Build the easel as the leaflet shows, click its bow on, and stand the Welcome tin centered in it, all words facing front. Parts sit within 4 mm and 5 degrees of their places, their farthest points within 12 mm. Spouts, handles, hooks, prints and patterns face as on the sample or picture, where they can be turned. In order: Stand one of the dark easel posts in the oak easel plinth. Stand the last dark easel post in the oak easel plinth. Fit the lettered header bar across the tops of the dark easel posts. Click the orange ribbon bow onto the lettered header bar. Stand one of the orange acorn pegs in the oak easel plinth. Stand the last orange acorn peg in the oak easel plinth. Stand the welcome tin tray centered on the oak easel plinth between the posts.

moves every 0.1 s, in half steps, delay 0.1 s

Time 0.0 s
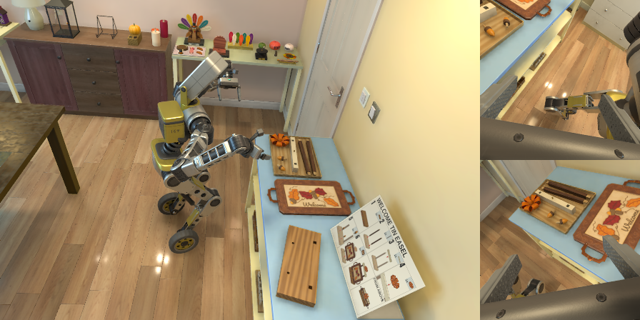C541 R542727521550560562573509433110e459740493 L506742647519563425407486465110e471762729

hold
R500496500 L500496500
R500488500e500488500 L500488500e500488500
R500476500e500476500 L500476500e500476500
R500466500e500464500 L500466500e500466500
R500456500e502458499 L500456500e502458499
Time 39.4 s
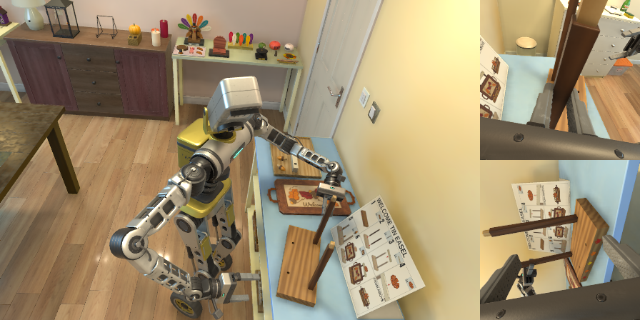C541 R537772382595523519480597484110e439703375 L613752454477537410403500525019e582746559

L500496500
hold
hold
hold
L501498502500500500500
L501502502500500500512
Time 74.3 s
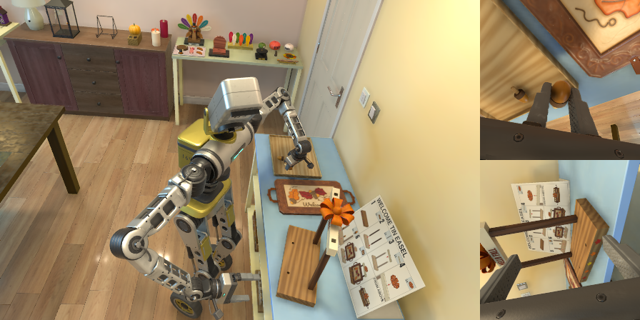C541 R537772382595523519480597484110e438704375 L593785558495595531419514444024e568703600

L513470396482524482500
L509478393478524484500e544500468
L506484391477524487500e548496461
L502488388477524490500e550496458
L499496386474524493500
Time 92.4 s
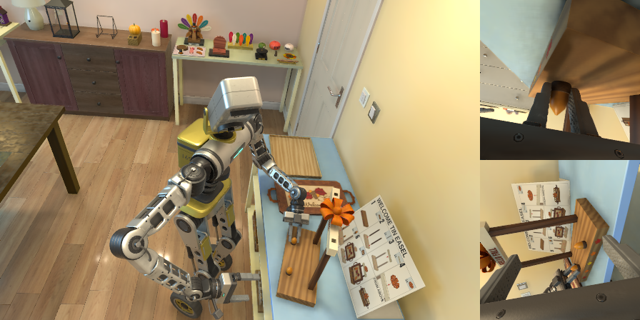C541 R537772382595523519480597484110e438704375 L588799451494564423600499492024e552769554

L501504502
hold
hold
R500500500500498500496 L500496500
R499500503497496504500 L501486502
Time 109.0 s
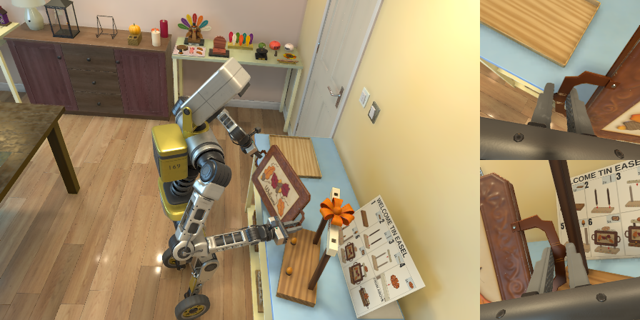C541 R587769450595500531530502405018e467759412 L552769561561576523530505405018e484733612

R470476409501526486500 L575474424499526485500e557494463
R474478412500524487500 L574474421497524486500e556496459
R478480415499522489500 L570476418495522487500e554498456
R480482418499522489500 L567476417496522488500
R482484419499520489500 L566478415496520488500
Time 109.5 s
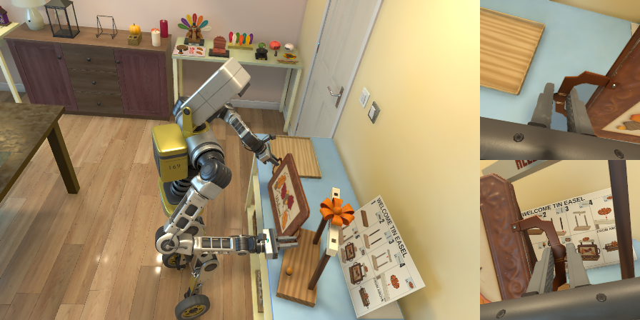C541 R579762424599488506506502400018e455752414 L573762540574567508506505400018e501731601

R485484420497518490500 L563482413494518489500
R488488421497518490500 L559482410494518489500
R490490421498516492500 L556484409495516491500
R492492421498516492500 L553486407494516492500e538492435
R494494420498514492500 L550488406494514492500e536488431
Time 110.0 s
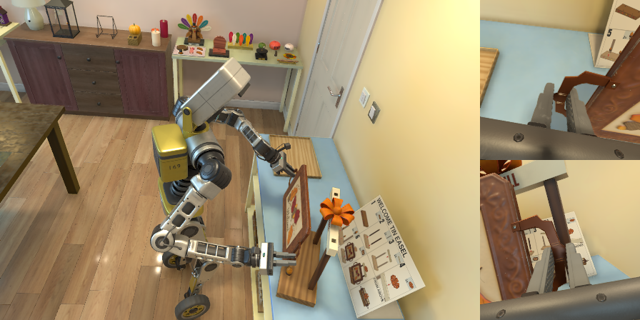C541 R575758399597478486487502401018e453750413 L591758514580560492486505401018e516730581

R497498420497512495500 L543492405494512492500
R498500424497512495500 L538496410495510494500
R500502432498510496500 L531496421495508496500e518492436
R502504447497506499500 L520498435494506497500e519478450
R502504470497504499500 L510500463e511482474
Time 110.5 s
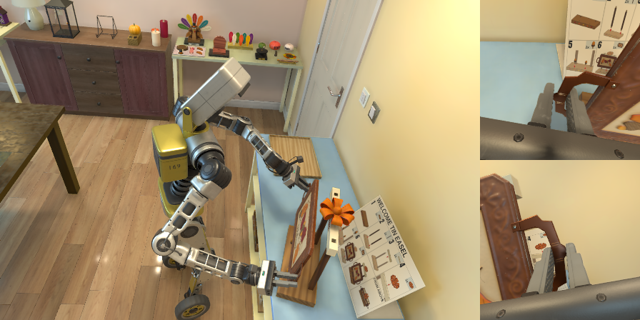C541 R573756378593472477476503403018e456748407 L602756491581555482476505403018e523726563

hold
L497498499
hold
R506504503 L499500498
R516510501500500504500 L510506497496500502500
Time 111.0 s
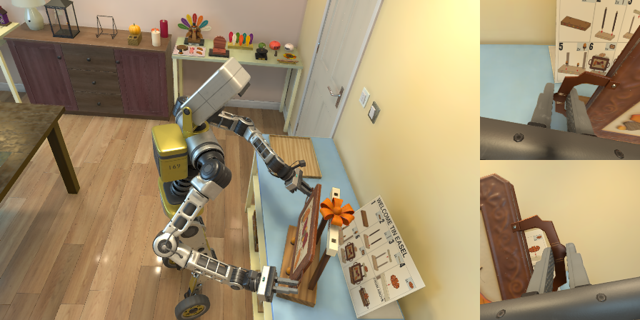C541 R573757376593472476476502403018e457747406 L603757488582555482475505403018e523725561

R529520499501500506500 L520514494497500506500
R534530496502500508500 L526522493497498506500
R531536495500500509500 L525530491497498506500
R523542497499500507500e525516500 L515538494497498506500
R513548500499500507500e520516503 L507540496497500506500
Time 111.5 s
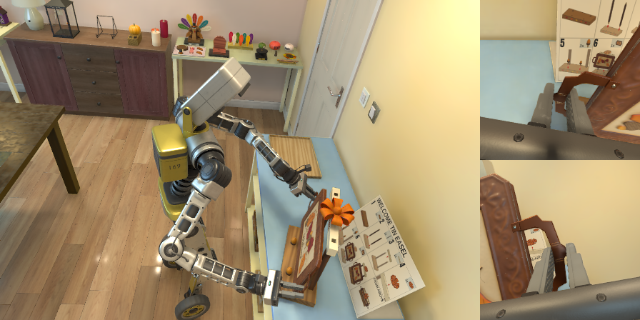C541 R580764374594477476476503403018e463751404 L610764487579559483475505403018e524725554

R508542503499500507500 L503538496497500506500
R504534503499500507500 L501530497497500506500
R502526504499500507500 L499522498497500506500
R501520502499500507500 L496516497497500506500
L496508497
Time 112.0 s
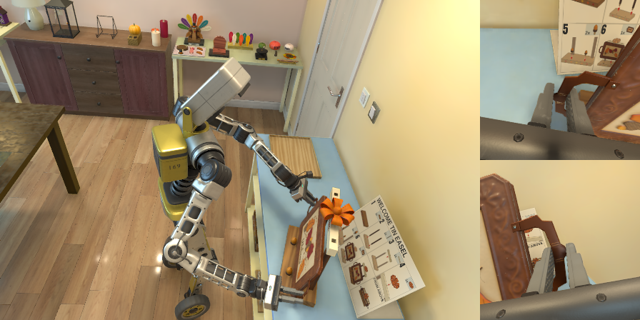C541 R581772374595482476476503403018e465752404 L610772487576563484475505403018e523727551

R501504502
hold
hold
R502502504498500501516 L497500499496500500516
hold
L499504503
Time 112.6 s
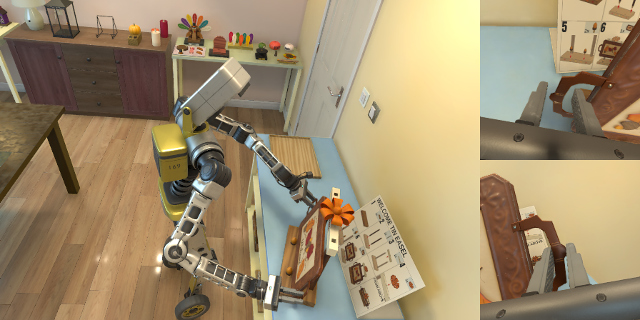C541 R581772374595482476476503403018e465752404 L610771486576563483475504403034e523728551

hold
R500502500 L501502502
hold
R500500500498500501500
R500500500
R492502502 L495496503
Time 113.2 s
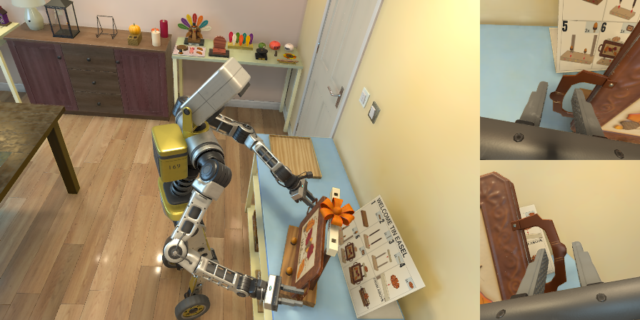C541 R581773375596483476476502403034e465752404 L610772486576563483475503403034e523728551

R476504506 L484488504
R454504511500500500511 L472474508500500500505
R434502517 L462462509
R421500521500500500518 L454452511500500500514
R416496521 L447442512
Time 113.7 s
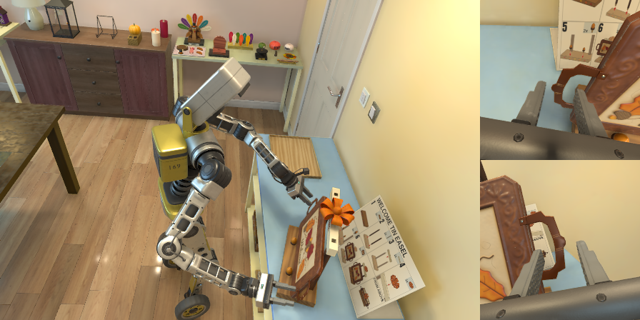C541 R569774377596483476476502403060e454747407 L603765488576563483475503403052e523726560

R428494518500500500507 L447440512500498500512
R448494514 L452444512
R470496507 L462454509501500502505e502476526
L474468507
R498500501 L486482503
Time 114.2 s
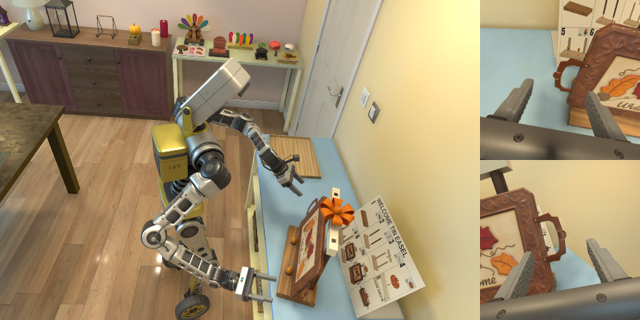C541 R555772381596484476476502403070e445740410 L590751491576563483475503403070e523721568

L496492500
hold
L500500500
hold
hold
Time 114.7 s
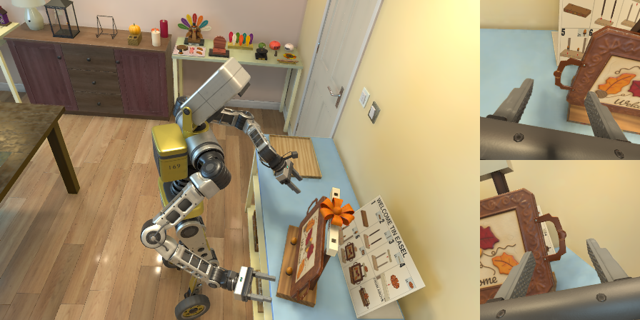C541 R555772381596483476476502403070e445740410 L589749491575564483475503403070e523721568

hold
hold
hold
hold
hold
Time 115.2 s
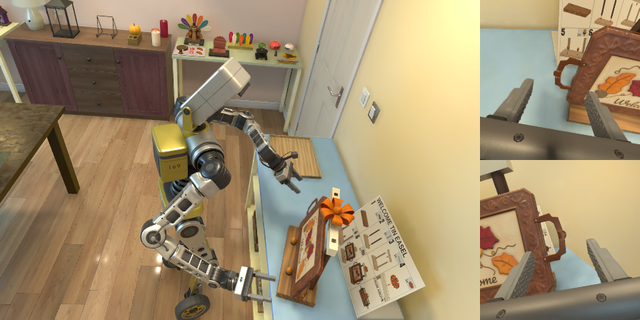C541 R555772381596483476476502403070e445740410 L589749491575564483475503403070e523721568

done
